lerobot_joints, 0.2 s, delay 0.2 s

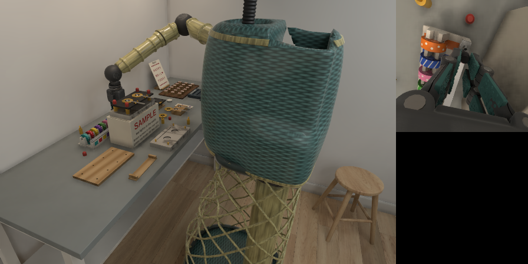R joints 102 30 59 99 -83 -63 -31, 750 -78 938, 1 1 -100, -100 -9 -1, 15. Torso joints 753. Base. Camera -202 945 1575, 36 -79 -49, -91 -42 2
{"j1.pos": 101.9, "j2.pos": 29.9, "j3.pos": 58.6, "j4.pos": 99.0, "j5.pos": -83.0, "j6.pos": -63.2, "j7.pos": -30.8, "grip.pos": 13, "t1.pos": 752.6, "forward.pos": 0.0, "left.pos": 0.0, "turn_left.pos": 0.0}

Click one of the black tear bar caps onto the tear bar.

{"j1.pos": 101.0, "j2.pos": 30.1, "j3.pos": 57.4, "j4.pos": 98.3, "j5.pos": -83.8, "j6.pos": -61.7, "j7.pos": -31.4, "grip.pos": 6, "t1.pos": 752.8, "forward.pos": 0.0, "left.pos": 0.0, "turn_left.pos": 0.0}
